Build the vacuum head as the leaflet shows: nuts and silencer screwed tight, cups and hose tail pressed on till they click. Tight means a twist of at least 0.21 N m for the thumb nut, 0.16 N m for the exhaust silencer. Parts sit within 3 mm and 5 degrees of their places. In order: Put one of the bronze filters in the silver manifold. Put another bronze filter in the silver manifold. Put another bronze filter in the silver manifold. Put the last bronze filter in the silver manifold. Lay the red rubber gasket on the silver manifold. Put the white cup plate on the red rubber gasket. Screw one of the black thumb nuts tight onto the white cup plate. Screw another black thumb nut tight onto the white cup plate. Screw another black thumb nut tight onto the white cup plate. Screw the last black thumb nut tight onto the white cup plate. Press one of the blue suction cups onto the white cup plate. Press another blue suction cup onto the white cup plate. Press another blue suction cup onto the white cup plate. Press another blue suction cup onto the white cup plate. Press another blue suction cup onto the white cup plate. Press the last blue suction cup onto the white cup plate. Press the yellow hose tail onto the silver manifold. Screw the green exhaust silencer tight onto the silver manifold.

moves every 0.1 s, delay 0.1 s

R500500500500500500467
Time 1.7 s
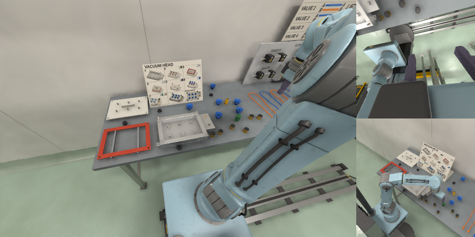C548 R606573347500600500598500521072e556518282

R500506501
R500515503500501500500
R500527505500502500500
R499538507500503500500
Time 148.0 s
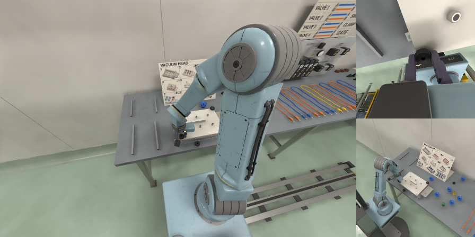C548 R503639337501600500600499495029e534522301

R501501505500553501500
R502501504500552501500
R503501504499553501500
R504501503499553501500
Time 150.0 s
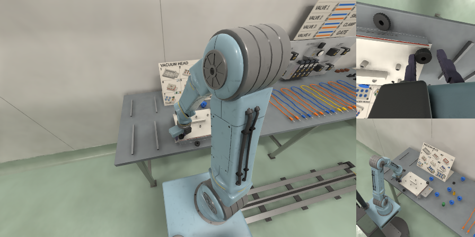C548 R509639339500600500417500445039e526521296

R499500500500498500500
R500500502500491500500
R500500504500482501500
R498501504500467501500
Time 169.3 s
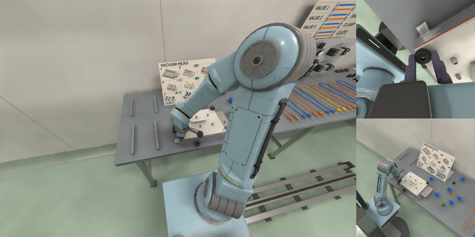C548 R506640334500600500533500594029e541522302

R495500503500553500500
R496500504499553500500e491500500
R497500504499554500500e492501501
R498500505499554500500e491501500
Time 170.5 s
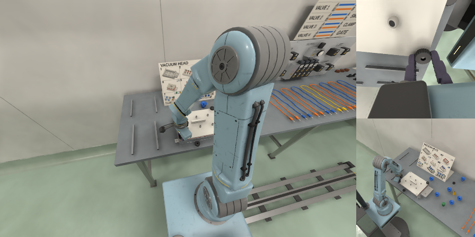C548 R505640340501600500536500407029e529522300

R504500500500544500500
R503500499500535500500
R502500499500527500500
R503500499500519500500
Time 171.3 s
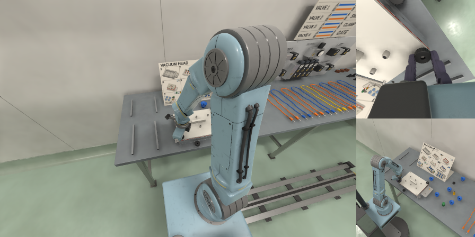C548 R507640341500600500464500407028e527522298

hold
hold
R502500499499510500500
R503500498499518500500
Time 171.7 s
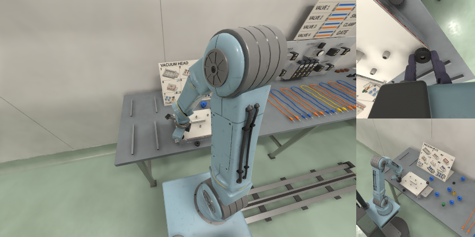C548 R507640340500600500461500408028e527522298

R502500498500513500500
hold
R501500499
hold
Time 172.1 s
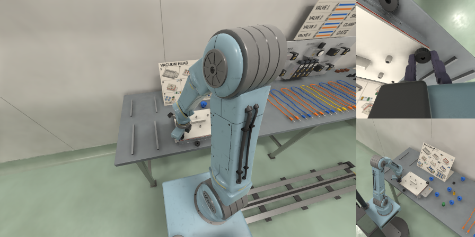C548 R508640340500600500448500415028e527522298

R501500499500503500500
R502500498500511500500
R502500498499517500500
R502500498499514500500
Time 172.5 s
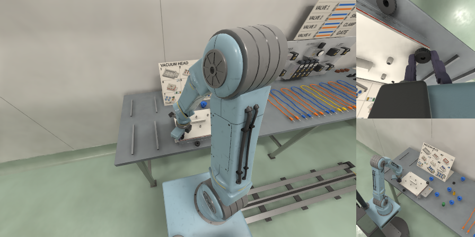C548 R508640340500600500440500420028e527522297

hold
hold
R500500499500502500515
R500500499500501500508
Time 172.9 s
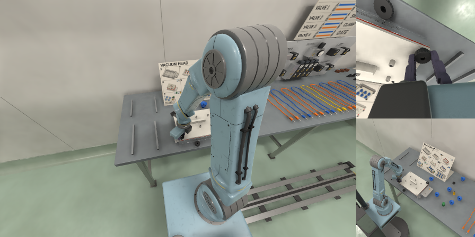C548 R509640340500600500434500425028e526522297

hold
hold
R500500499
R501500500
R501497500
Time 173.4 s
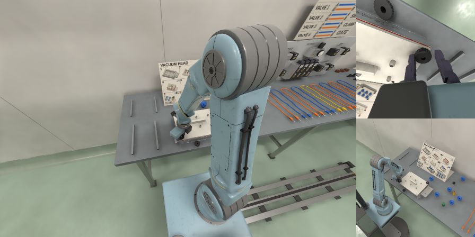C548 R509640340500600500433500426036e526522297

R501489501
R500481501
R500477500
R500478500
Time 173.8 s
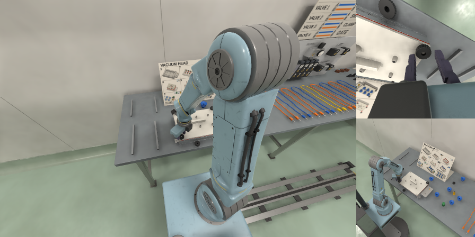C548 R509634340500600500433500425036e529520291

R500486500
hold
hold
hold
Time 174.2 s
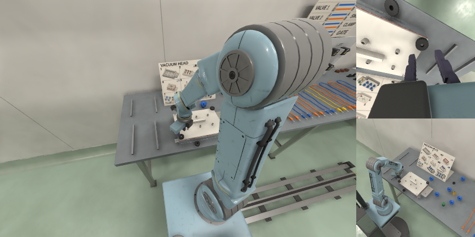C548 R509629340500600500434500425036e531519288

B500499500
B500494500
B500484500
B500473500
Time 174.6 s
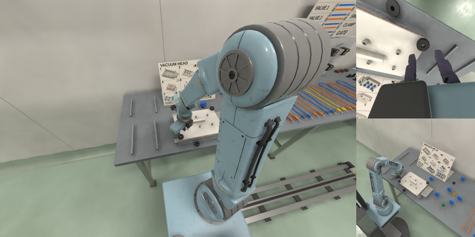C548 R509629340500600500434500425036e531519289

B500463500
B500454501
B500446501
B500441500
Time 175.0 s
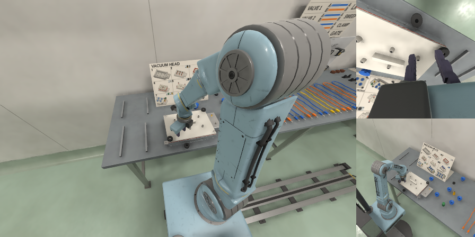C548 R509629340500600500434500425036e531519289

B500439500
B500438501
B500439501
B500440500
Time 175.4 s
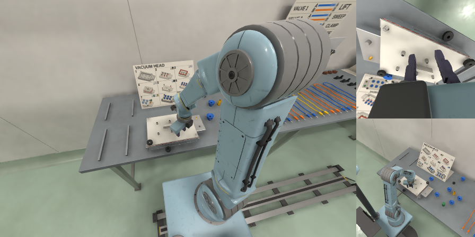C548 R509629340500600500434500425036e531519289

B500445500
B500451501
B499459501
B499469500
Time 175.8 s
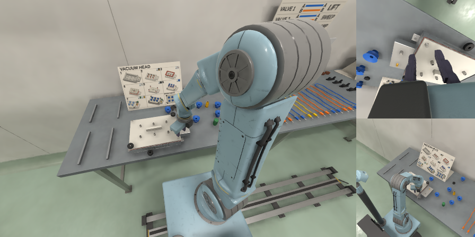C548 R509629340500600500434500425036e530519288

B500479500
B501490500
hold
hold
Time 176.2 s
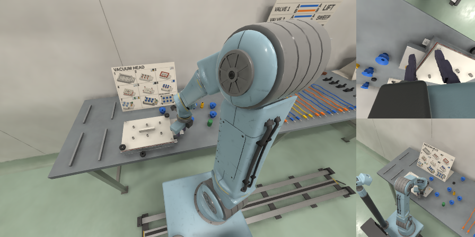C548 R509629340500600500434500425036e530519288

hold
hold
R501501510500494500505
R502502520500487500500
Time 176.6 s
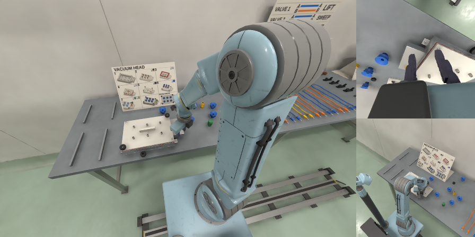C548 R509629342500600500436500423039e530519290

R503504531500481500500
R504504538500476500500
R504505545500472500500
R504505549500469500500
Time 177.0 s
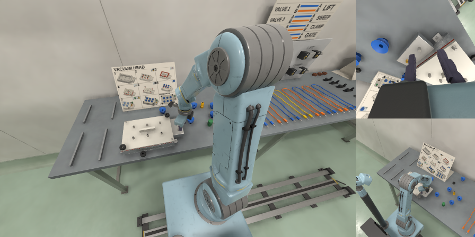C548 R511631358500600500467500406041e528523302

R505506551501467500500
R505506552501467500500
R505506552500467500500
R505505551500467500500
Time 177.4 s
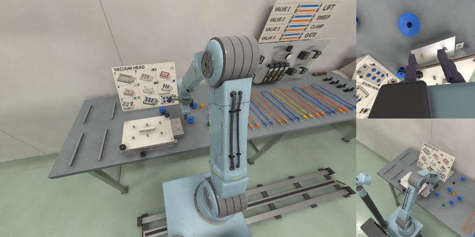C548 R513634381500600499517499401041e530531320

R505505550501467500500
R505506551501467500500
R505506551501467500500e513530537
R504506551500467500500
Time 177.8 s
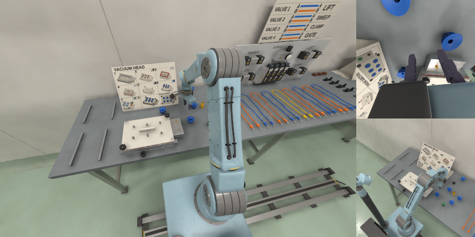C548 R515636400500600500558500418041e532540332

R505506552500467500500
R504506551501468500500
R505508549501469501500
R504510544501471501500
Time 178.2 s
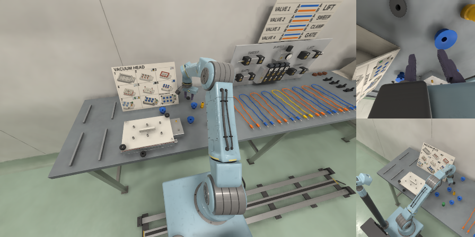C548 R517639426500600499592500461041e537561352

R503513537501474500500
R502515527501480500500
R501516517501487500500
R500516508500494500500
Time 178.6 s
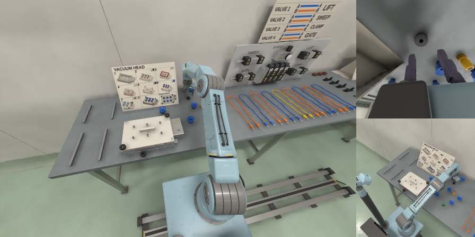C548 R519645438500600500600500491041e536577360

R499510502
R499506500
R500503500501500500500
R500502500
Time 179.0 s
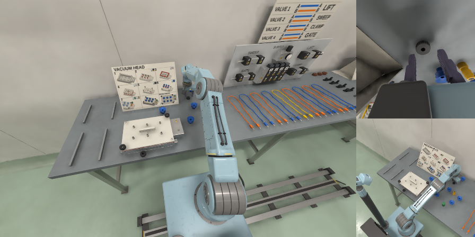C548 R518648439500600500600500493041e536579361

hold
hold
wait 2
R500507501
R499513501
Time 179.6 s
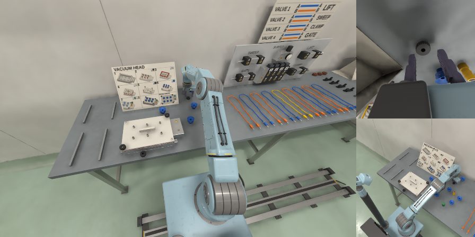C548 R518649439500600500600500493041e536579362

R499514501
R500509501
R501505500
R501503500
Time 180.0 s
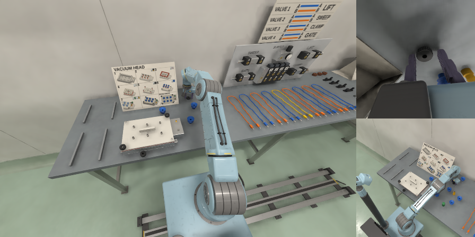C548 R518654439500600500600500493041e536581362

R501500500
R501500500500500500480
hold
hold
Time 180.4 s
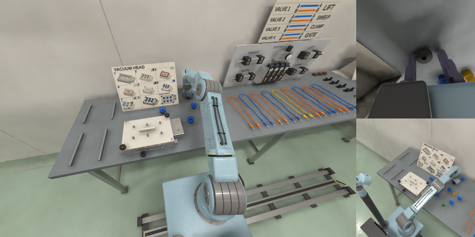C548 R519654439500600500600500493038e536581362

hold
hold
hold
hold
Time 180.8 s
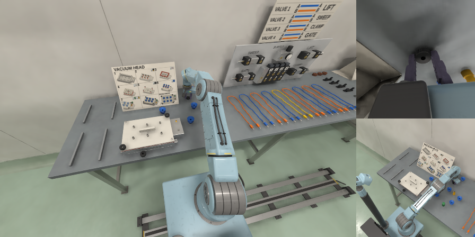C548 R519654439500600500600500493029e536581362

R501500500500500500490
hold
R500500500
hold
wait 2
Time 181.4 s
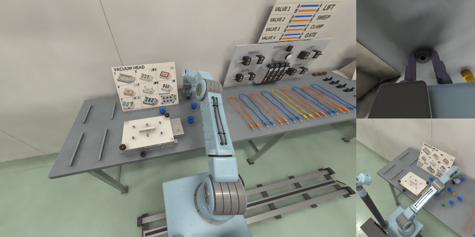C548 R519654439500600500600500493028e536581362

R500491500500499500500
R500481500500497500500
R499474498500492500500
R497472495500485500500
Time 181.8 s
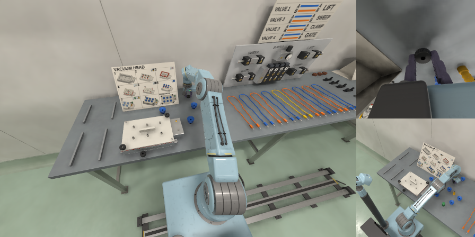C548 R519647439500600500600500499028e536578361

R493469491500478499500
R488465487500474499500
R480469482500472500500
R474475477500471500500e499474486
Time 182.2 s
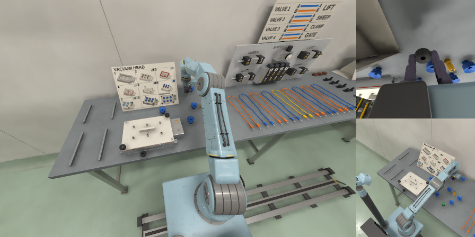C548 R513633433500600500593500536028e535568356

R470483474499471500500
R469490472500471500500
R468495471500471500500
R467496471500471500500
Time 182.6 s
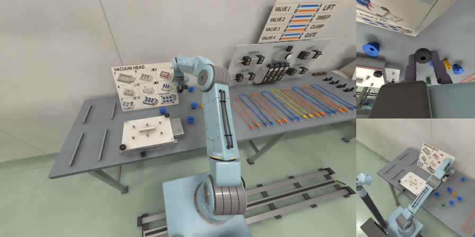C548 R500628421500600500569500572028e534558350

R467497472500471500500
R469498472500471500500
R469498472500471500500
R468497473500471500500
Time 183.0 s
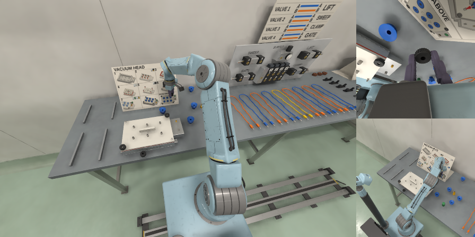C548 R486627409500600501530499595028e530553345

R468497473499471500500
R469497474499471500500
R469497475500472501500
R468497474500471501500e493498497
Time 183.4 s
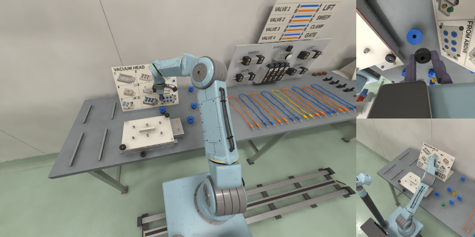C548 R472626397500600500486500599028e526550342

R469497474500471500500
R469498475500471500500
R467498475500471500500
R468498476500471500500
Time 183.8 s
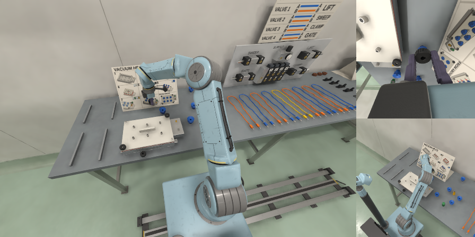C548 R460625387500600500449500586028e523550341

R468498476500471500500
R468497476500471501500
R467497476500471501500
R467498478500472500500
